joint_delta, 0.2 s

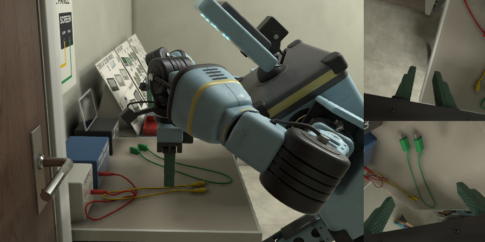R joints 112 63 -55 112 -59 86 -98, 458 -217 923, -8 62 -78, -51 -70 -50, 110. L joints 153 67 -91 119 111 -105 55, 422 321 945, 0 0 -100, -1 -100 0, 31. Torso joints 257. Base. Camera 414 1058 1289, -2 -96 -29, -100 1 2

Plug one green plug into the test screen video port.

R584453407490462523551500 L501500501500501499500500 T499
